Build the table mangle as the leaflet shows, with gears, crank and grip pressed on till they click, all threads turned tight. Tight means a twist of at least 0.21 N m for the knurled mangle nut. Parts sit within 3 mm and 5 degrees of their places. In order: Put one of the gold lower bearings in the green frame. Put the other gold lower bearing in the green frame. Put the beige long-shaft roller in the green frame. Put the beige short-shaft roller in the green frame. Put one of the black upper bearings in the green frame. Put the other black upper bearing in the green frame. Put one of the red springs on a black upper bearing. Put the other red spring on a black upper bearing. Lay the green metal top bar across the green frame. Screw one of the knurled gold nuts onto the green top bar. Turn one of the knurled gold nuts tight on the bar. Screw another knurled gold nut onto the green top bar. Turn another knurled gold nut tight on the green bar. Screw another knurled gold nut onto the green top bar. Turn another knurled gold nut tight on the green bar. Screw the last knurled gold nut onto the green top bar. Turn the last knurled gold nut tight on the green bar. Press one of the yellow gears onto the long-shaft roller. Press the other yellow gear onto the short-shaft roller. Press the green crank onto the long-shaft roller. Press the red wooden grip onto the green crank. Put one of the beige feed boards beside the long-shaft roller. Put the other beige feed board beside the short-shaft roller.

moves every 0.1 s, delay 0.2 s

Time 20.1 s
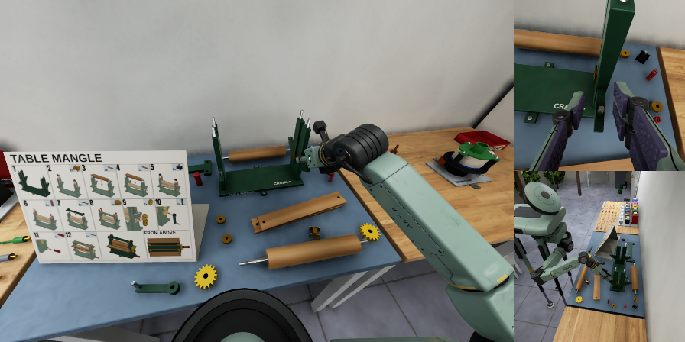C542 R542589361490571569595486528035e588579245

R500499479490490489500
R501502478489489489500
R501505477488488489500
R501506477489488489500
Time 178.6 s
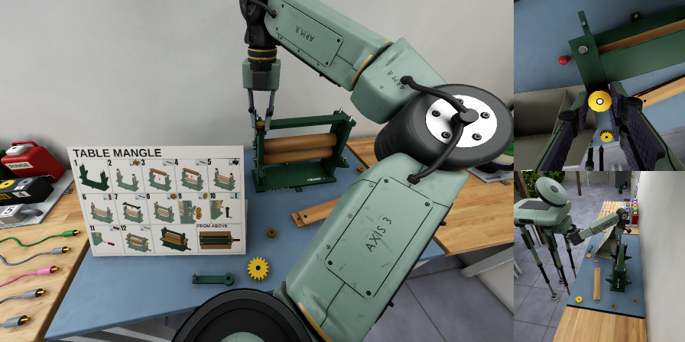C542 R505560366499600499594500467025e555531298

R501499501500555499500e500501501
R501499501500554499500e500501501
R501499501500553499500e498497499
R501499500500554500500e499498499
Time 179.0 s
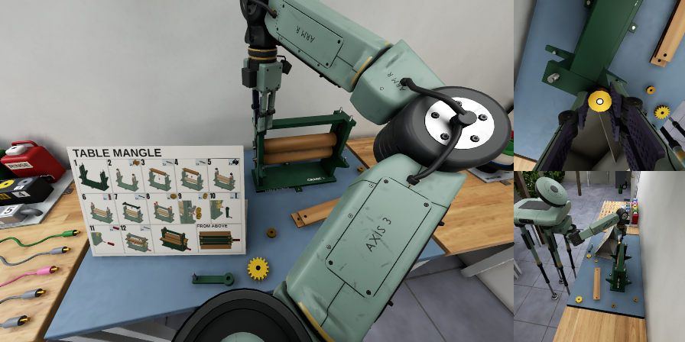C542 R504560366499600500540500409025e555532298

R501499500500555500500
R501499500499550500500
R501499500499532500500e496491495
hold
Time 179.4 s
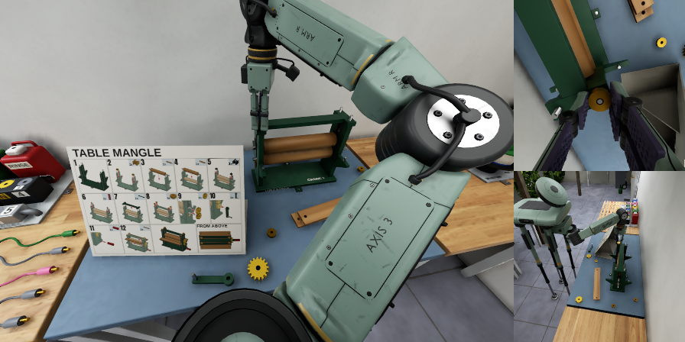C542 R505560366499600500461500408025e554528296

hold
R501499500500500500500
hold
R501499500500500500511
R501499500500501500500
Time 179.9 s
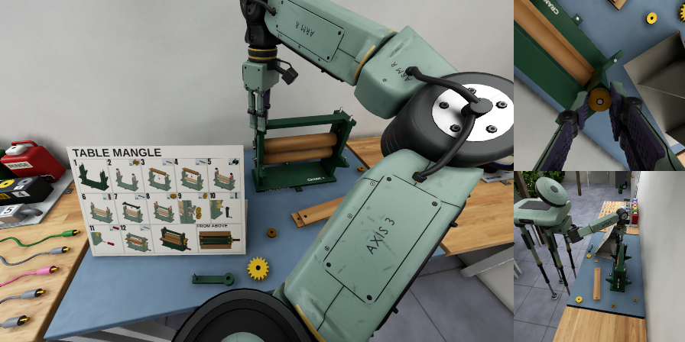C542 R505560367499600500445500416025e554527296

R501499500500498500500
R500500500500479500500
R499500500500458500500
R500500500500449500500
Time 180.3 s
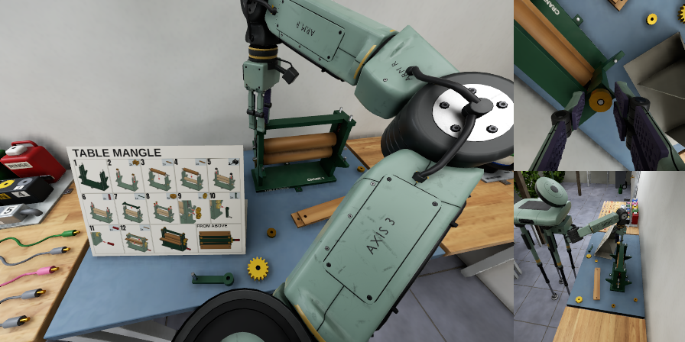C542 R505560367499600500456500410036e554528296

R500500500500447500500e504519513
R499500500500447500500
R499500500500448500500
R500500500501448499500
